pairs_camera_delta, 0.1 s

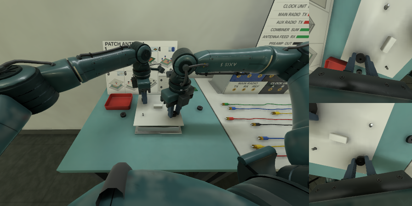R 80 41 426, 0 74 67, 88 -32 35, 25. L -49 -19 495, 0 74 67, 20 66 -73, 27. Base. Head -16 42. Camera 1193, 0 -74 -67

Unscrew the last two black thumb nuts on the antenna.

R: position x=+0 y=+0 z=+0 rotation rx=-0.5 ry=-22.7 rz=-20.4 grip=-5 | L: rotation rx=+0.0 ry=-22.7 rz=-20.4 grip=-7 | base forward=+0 left=+0 turn_left=+0.0 | head pan=+0.1 tilt=+0.0
